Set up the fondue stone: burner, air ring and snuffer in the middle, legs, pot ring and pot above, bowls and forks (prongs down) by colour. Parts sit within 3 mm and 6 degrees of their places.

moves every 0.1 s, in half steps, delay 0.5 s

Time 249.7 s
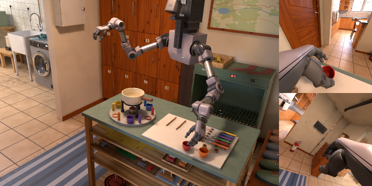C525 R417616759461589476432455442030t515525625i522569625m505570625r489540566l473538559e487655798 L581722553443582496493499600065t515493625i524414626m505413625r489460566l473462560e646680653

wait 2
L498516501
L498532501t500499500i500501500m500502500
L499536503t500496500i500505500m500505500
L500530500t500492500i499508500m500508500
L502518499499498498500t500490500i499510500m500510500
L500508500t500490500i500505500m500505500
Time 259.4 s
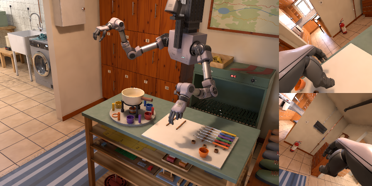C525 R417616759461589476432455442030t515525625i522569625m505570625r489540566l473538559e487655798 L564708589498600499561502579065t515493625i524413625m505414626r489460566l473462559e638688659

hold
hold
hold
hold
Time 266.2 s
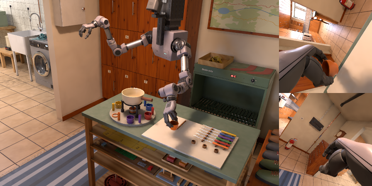C525 R375616788461589476432455442030t515525625i522569625m505570625r489540566l473538559e443655829 L553703574544582463564500577050t515487625i523422625m505422625r488457555l472460551e585678680

B506483500
hold
hold
hold
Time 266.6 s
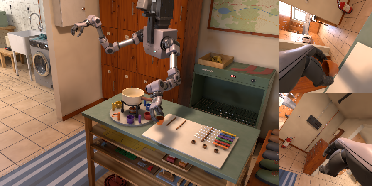C525 R357616801461589476432455442030t515525625i522569625m505570625r489540566l473538559e426655841 L535703587544582463564500577050t515487625i523422625m505422625r488457555l472460551e568678692

hold
hold
hold
L479490497
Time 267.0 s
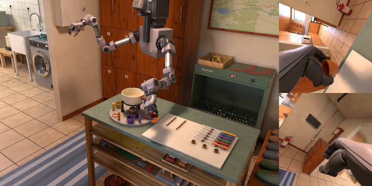C525 R352616805461589476432455442030t515525625i522569625m505570625r489540566l473538559e423655844 L530703591544582463564500577050t515487625i523422625m505422625r488457555l472460551e565678695

L456482495
L428472497501500497500
L411468503499500496500
L393468519499500496500
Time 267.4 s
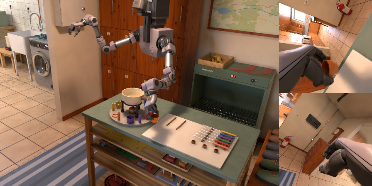C525 R352616805461589476432455442030t515525625i522569625m505570625r489540566l473538559e423655844 L531703590544582463564500577050t515487625i523422625m505422625r488457555l472460551e565678695

L389476539499500496500
L394488557499502496500
L402496569499502496500
L404500577499500496500
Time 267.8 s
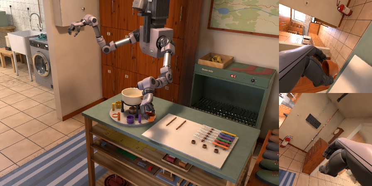C525 R352616805461589476432455442030t515525625i522569625m505570625r489540566l473538559e423655844 L520699590545582464564499577050t515487625i523422625m505422625r488457555l472460551e549674694

L406500576
L404500577499500496500
L410506578
L414520585499500496500
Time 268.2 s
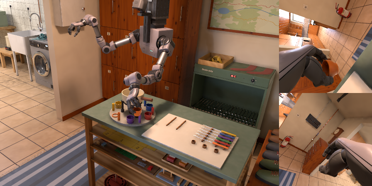C525 R352616805461589476432455442030t515525625i522569625m505570625r489540566l473538559e423655844 L496694599547580463565497576050t515487625i523422625m505422625r488457555l472460551e531674701

L429536585
L449558586499502496500
L473576582
L486588578501500497500
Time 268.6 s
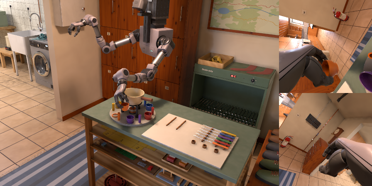C525 R352616805461589476432455442030t515525625i522569625m505570625r489540566l473538559e423655844 L476694616550578462564496576050t515487625i523422625m505422625r488457555l472460551e517674712

L492582565501500497500
L498570544501500497500
L499554524
L501532509
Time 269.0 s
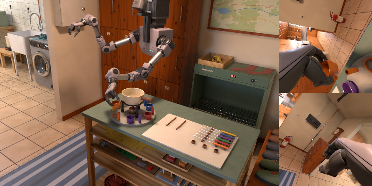C525 R352616805461589476432455442030t515525625i522569625m505570625r489540566l473538559e423655844 L462704634551577462565495576050t515487625i523422625m505422625r488457555l472460551e512680726

L501514502
hold
hold
hold
